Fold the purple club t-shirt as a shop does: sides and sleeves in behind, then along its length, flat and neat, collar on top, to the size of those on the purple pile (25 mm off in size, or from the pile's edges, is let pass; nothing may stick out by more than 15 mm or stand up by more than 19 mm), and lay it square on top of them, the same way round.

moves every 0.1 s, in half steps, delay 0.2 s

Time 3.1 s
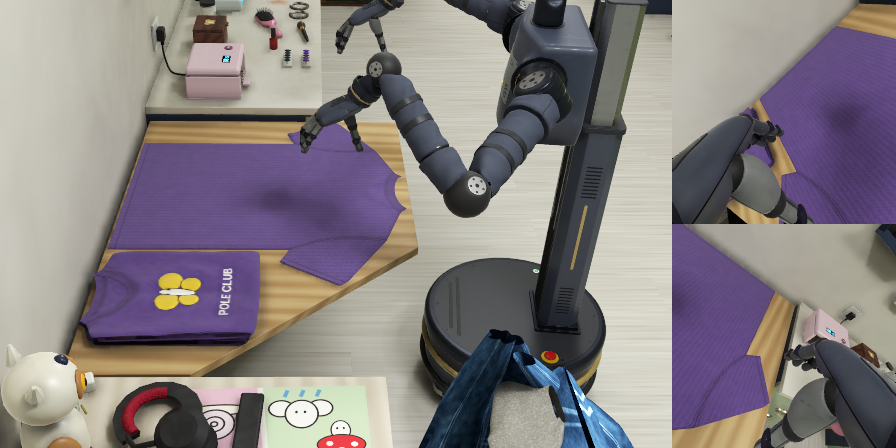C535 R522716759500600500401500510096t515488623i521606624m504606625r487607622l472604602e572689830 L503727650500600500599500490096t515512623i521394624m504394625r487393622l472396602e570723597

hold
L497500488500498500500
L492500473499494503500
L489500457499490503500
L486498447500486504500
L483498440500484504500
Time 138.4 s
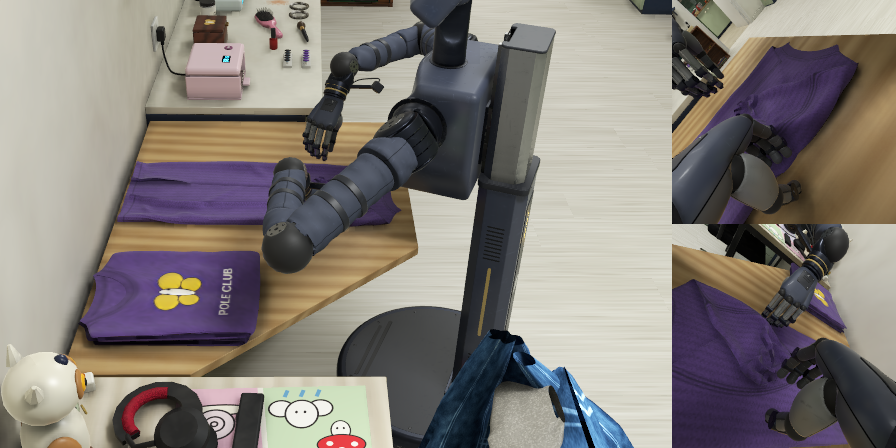C535 R499764710491599491467489406040t515520625i521574626m504575625r488575622l472577609e567720792 L493781652500600501464501407030t515475624i521431626m504431625r488430621l473428610e482725551

R500500500
hold
R499502498500498500500
R500502496
R500504491500496500500
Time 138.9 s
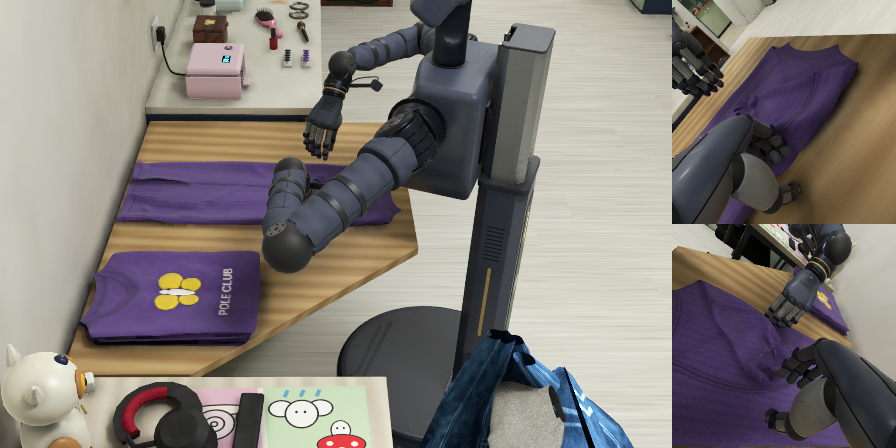C535 R499764710491599491468489406040t515520625i521574626m504575625r488575622l472577609e566720792 L493781652500600501464501407030t515475624i521430625m504431625r488430621l473428610e482725551

R500506487503494501500
R500510482504492500500
R501510478504490500500
R498514477504488500500 Li500499501
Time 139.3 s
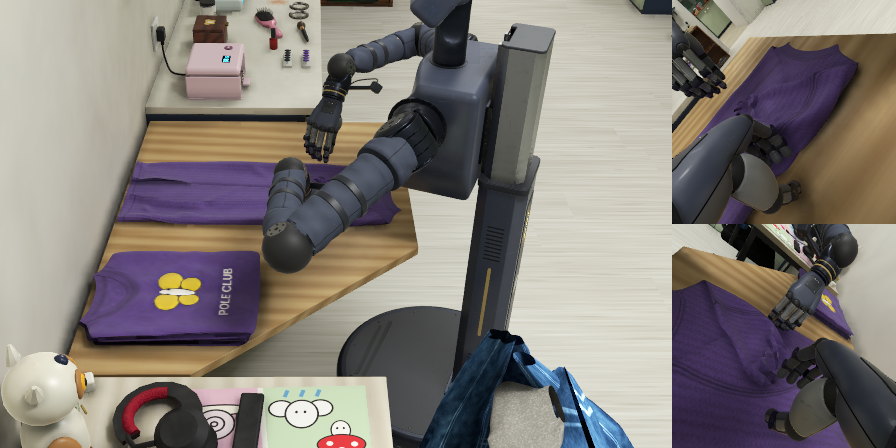C535 R500766707492599493472490404040t515520625i521574626m504575625r488575622l472577609e563721791 L493781652500600501464501407030t515475624i521430625m504431625r488430621l473428610e482725551

R499518478504488500500
R500520480504486500500
R500520482505486502500
R500522487504488503500 Li500498500
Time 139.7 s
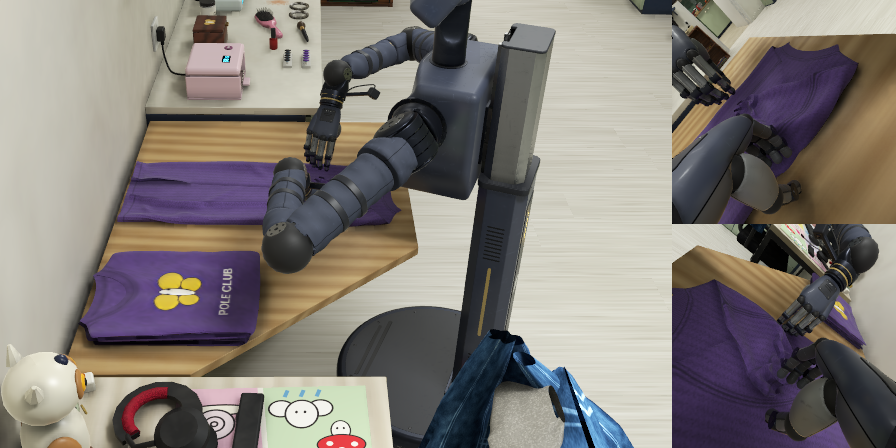C535 R500769703492600495481494402040t515520625i521574626m504575625r488575622l472577609e557724788 L493781652500600501464501407030t515475624i521431626m504431625r488430621l473428610e482725551

R500524491503492501500
R500524496502496499500
R499524498
R499524498
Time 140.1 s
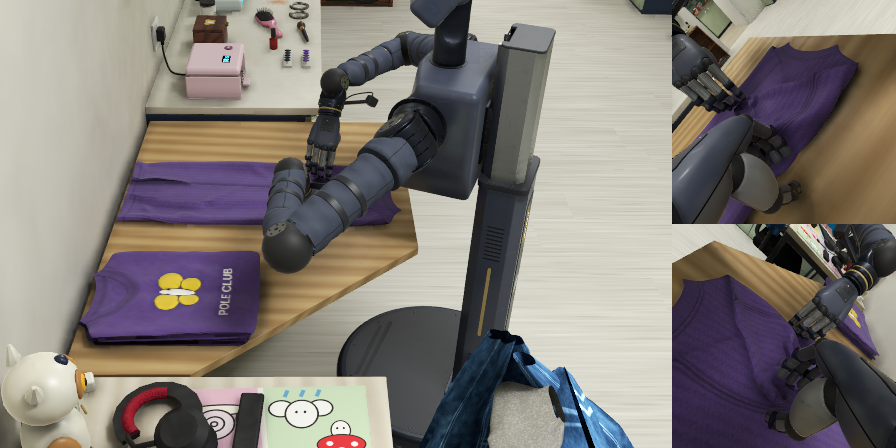C535 R500774700492600497488496401040t515520625i521574626m504575625r488575622l472577609e554726787 L493781652500600501464501407030t515475624i521431625m504431625r488430621l473428610e482725551

R499522498
R499516498
R500512500
hold
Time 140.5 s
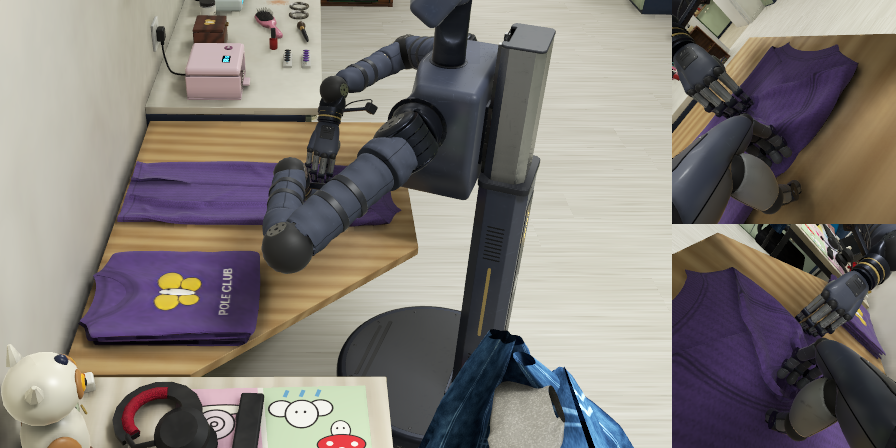C535 R500779700492600497488496401040t515520625i521574626m504575625r488575622l472577609e554729786 L493781652500600501464501407030t515475624i521431625m504431625r488430621l473428610e482725551

R498504501
hold
hold
R500500500
